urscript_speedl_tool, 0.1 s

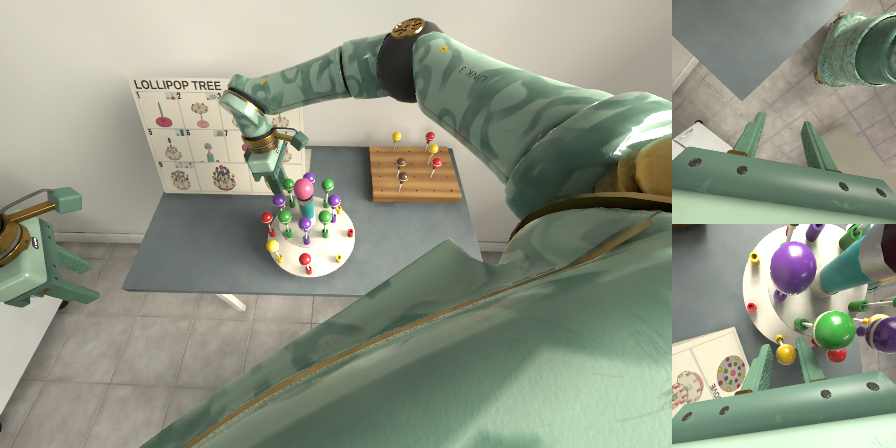R -127 503 388, 16 97 -19, -6 -19 -98, 32. L -396 406 134, 0 100 0, 57 0 -82, 48. Base. Head -33 60. Camera 639, 0 86 51, 100 0 0

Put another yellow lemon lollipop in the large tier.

speedl(in_tool([0.080, -0.089, -0.090, 0.20, -0.04, -0.02]), a=5) # right
rq_move(180) # right
speedl(in_tool([0.000, 0.000, 0.000, 0.00, 0.00, 0.00]), a=5) # left
rq_move(144) # left
set_base([0.000, 0.000, 0.00])
set_head([0.00, 0.00])
